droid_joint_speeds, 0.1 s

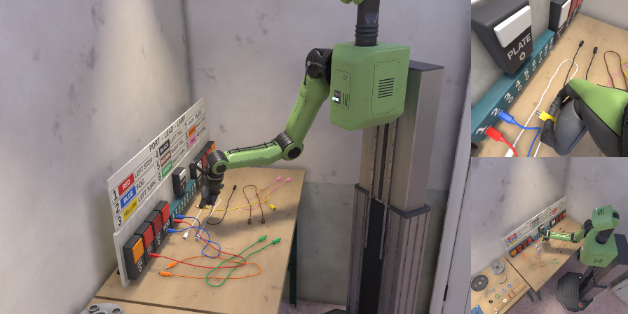R joints 8 19 86 -87 129, 481 -352 71, 48 18 -86, -47 -78 -42, 1, tips 19 35 106, 19 57 108, 7 45 63, -10 43 56. Torso joints 882. Base. Camera 927 1008 877, -37 -84 -39, -91 42 -4

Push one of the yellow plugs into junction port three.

[0.51, -0.03, -0.93, 0.18, 0.08, 1.00, 0.000, 0.000, 0.000, 0.000, 0.000, 0.000, 0.000, 0.000, 0.000, 0.000, 0.000, 0.000, 0.000, 0.000, 0.000, 0.00]
